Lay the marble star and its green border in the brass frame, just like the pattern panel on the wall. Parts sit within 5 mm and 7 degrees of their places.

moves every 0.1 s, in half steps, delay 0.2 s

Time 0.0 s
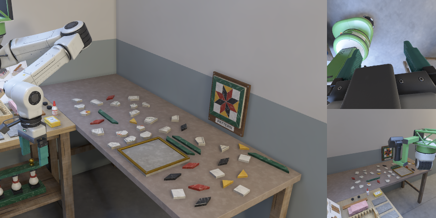C524 R400670514500600500578500438094e424579591

hold
B501499500
B505497499
B510494497
B514490496
B519487496
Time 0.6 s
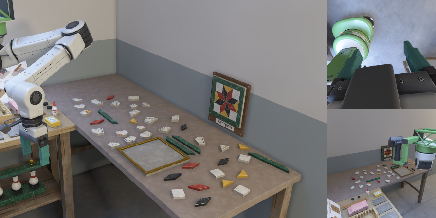C524 R403670515500600500578500438094e426579591

B523485495
B527482493
B531480492
B534477491
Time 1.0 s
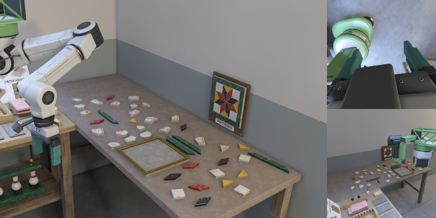C524 R412670516500600500577500437094e435579592

B537475491
B539474491
B541473490
B542472489
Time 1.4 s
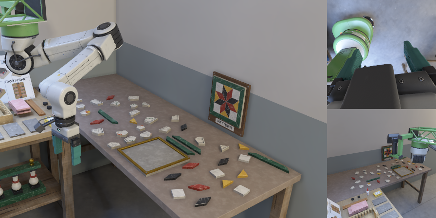C524 R432670518500600500575500434094e459579593

B542471489
B543471490
B543472490
B541473489
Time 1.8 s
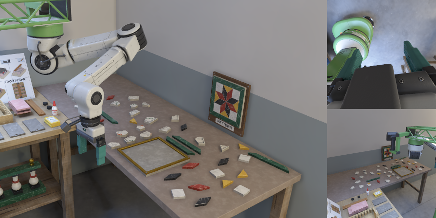C524 R451670520500600500573500432094e477579594

B539473490
B538474491
B536477491
B532479492
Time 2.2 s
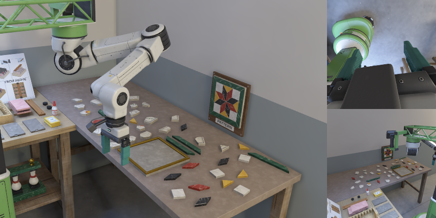C524 R474670521500600500571500429094e505579595

B528481493
B525483494
B521486495
B516490496
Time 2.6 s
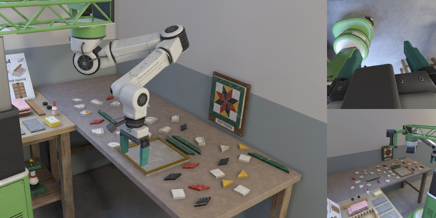C524 R486670522500600500569500428094e518579594

B511493497
B506496498
hold
hold
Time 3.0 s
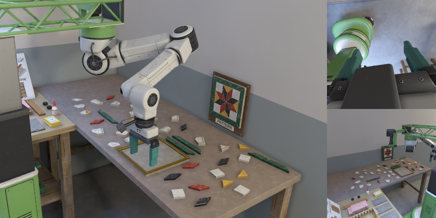C524 R494670522500600500569500427094e528579594

hold
E500501
E496514
E490542
E481575
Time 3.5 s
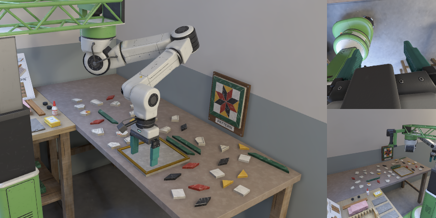C524 R494670522500600500569500427094e528579594

E475600
E474607
E477593
E485562
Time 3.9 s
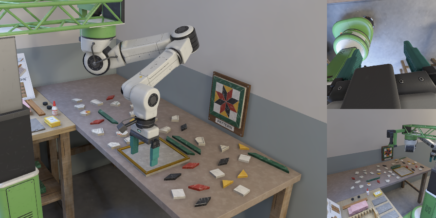C524 R494670522500600500569500427094e528579594

hold
hold
hold
hold
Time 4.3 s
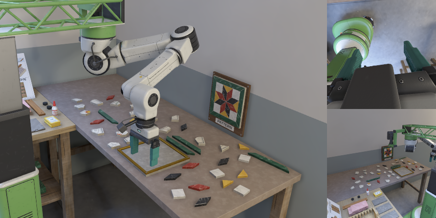C524 R494670522500600500569500427094e528579594

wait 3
R498500500
R496502500500500504500
R490504499500498508500e502502504
R486504499499496514500e502500506
R480504499499494518500e502502506
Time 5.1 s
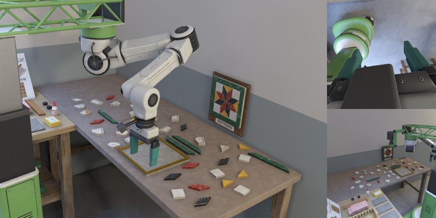C524 R493670522498600500569501427094e528579594

R476506499499494524500e504506508
R470506496497492528500e505508512
R466502490494488532500e505510512
R465498484492486536500e505512512
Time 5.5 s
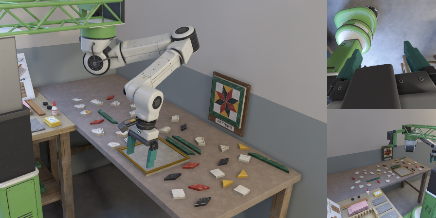C524 R488671521483599498571511430094e528580596

R465492478490484540500e507512518
R467486472486480541500e507512520
R472480462482476543500e507514520
R478472453480470543500e507516520
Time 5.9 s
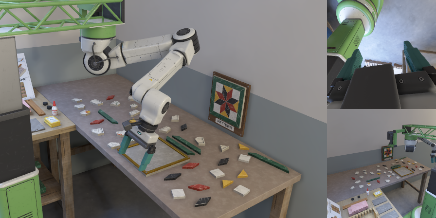C524 R481671518458590489573526437094e530583599

R491464445478464543500e507516522
R507458438474460541500e507516524
R526456433472454539500e507520524
R548454430472448537500e507520526
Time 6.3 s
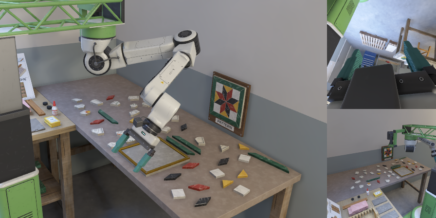C524 R478664507439570464576541449094e531585604

R570454432474442535500e507522526
R594458435476438531500e506524530
R615466446479432525500e506526530
R632476461485428521500e506526532
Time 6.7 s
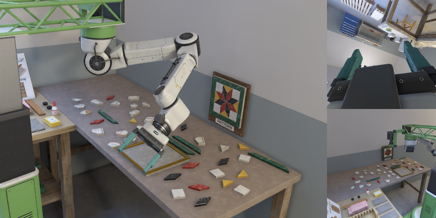C524 R487656494442547433579552468094e532588608

R647490480491426520500e504524530
R656504498497424518500e503520528
R669518519503418516500e502522532
R660534545511422517500e502526532
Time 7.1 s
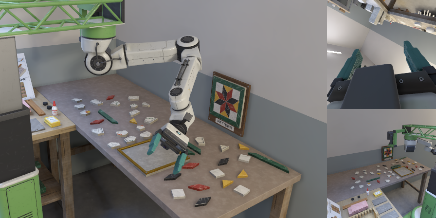C524 R513651486477531408578563501094e533593614

R643546564517428517500e500522530
R628558581525430519500e498518530
R607566596529436522500e498520530
R585568605533442526500e499518528
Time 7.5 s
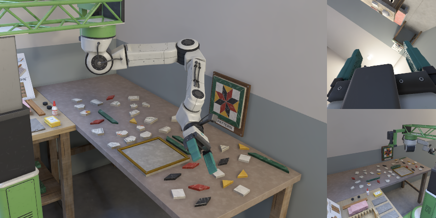C524 R548657494526538411556569546094e533597620

R562570609535448528500e499520524
R538568610536454530500e499518520
R518564609536460532500e497516522
R500556604534466536500e497514520
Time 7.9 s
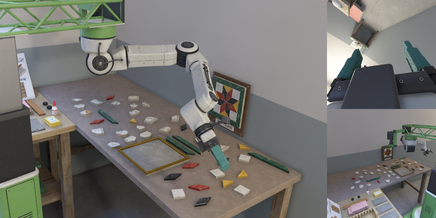C524 R567672515550563440517561577094e533602627

R485550595532472538500e497516518
R475538587530476536500e497514516
R468528576526480535500
R464522566522484535500
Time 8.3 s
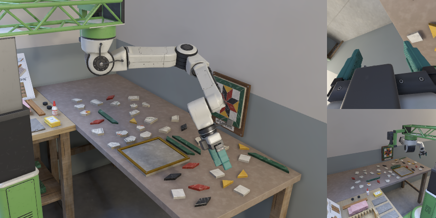C524 R568685538542586471482539590094e532605631

R463516556518488533500
R464510546514492531500
R466504538513494527500
R470500530511496523500
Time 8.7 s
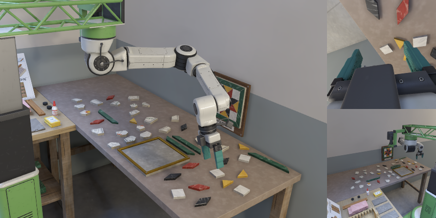C524 R559690554518598492463514592094e531608636

R477500523507496518500
R483500517505498514500
R487498509504498508500
R494498504502500504500
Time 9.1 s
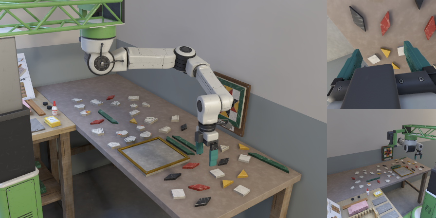C524 R554690560504600498459503591094e531609637

hold
R500500500
hold
hold
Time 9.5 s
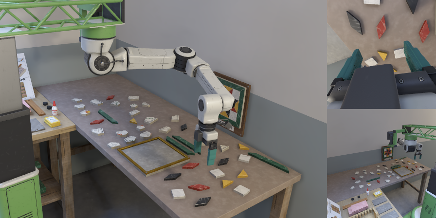C524 R553690561500600500459500591094e531610637

R500518500
R500538500500500500460
R500560500500500500460
R500570498500498498460e501536486
R498574498e499538488
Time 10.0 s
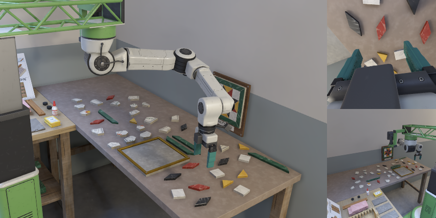C524 R553694561500600500459500591094e531612637

R500566500500500500462e496538492
R500552502e496532494
R500536500e498522492
R500520498
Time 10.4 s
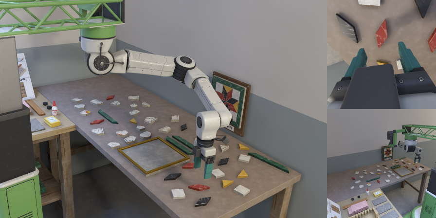C524 R552709561500600500458500591067e531621634

hold
R500498500
hold
hold
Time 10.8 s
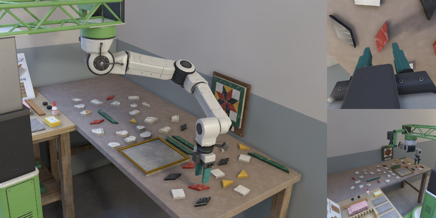C524 R553714561500600500458500591047e530624633

hold
R496518500
R492536498500502500500
R488544497500504500500
R490540497
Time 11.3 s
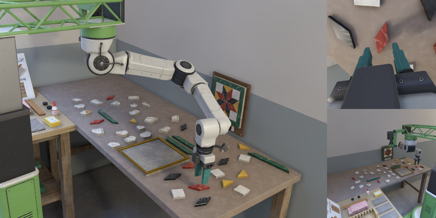C524 R552718561500600500459500591047e530626633

R494526500500502500500
hold
hold
hold
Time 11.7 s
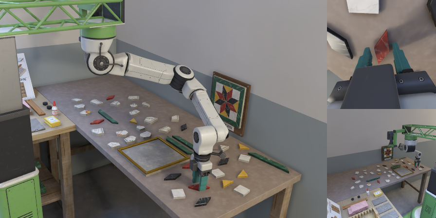C524 R551724560500600500461500592047e529630632

R500500500
R500504500500498500500
R502508500500496500500e500500498
R500510500e500500496
R500508500
R500508500
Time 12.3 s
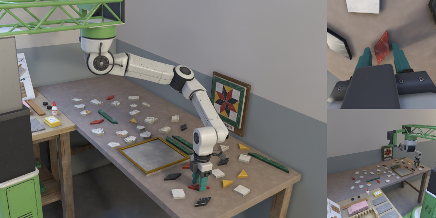C524 R551725560500600500459500591047e529630631

R500508500
R500506500
R500504500
R498504500
